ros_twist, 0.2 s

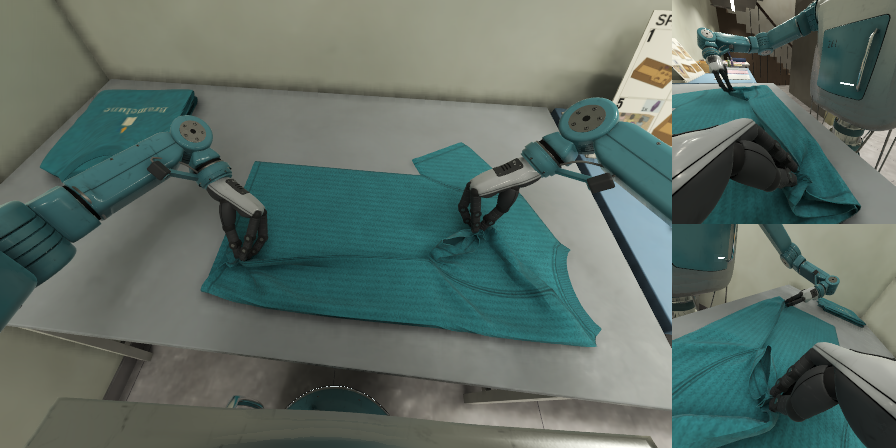R 480 -253 41, -32 2 -95, 11 99 -1, 0, tips 14 35 125, 22 48 125, 4 49 125. L 399 191 32, -69 4 -72, 6 100 0, 0, tips 12 -38 125, 22 -50 126, 4 -53 127. Base. Head 3 56. Camera 162 4 493, 56 3 -83, 5 -100 0

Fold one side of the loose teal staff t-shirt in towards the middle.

right_twist: {linear: {x: 0.012, y: 0.000, z: -0.022}, angular: {x: 0.00, y: 0.07, z: 0.03}}
right_gripper: {position: 0.000}
right_thumb: {thumb_x: 0.000, thumb_y: 0.000, thumb_z: 0.000}
right_index: {index_x: 0.000, index_y: 0.000, index_z: 0.000}
right_middle: {middle_x: 0.000, middle_y: 0.000, middle_z: 0.000}
left_twist: {linear: {x: 0.012, y: 0.002, z: -0.007}, angular: {x: 0.03, y: 0.10, z: 0.00}}
left_gripper: {position: 0.000}
left_thumb: {thumb_x: 0.000, thumb_y: 0.000, thumb_z: 0.000}
left_index: {index_x: 0.000, index_y: 0.000, index_z: 0.000}
left_middle: {middle_x: 0.000, middle_y: 0.000, middle_z: 0.000}
cmd_vel: {linear: {x: 0.000, y: 0.000}, angular: {z: 0.00}}
head: {pan: 0.00, tilt: 0.00}
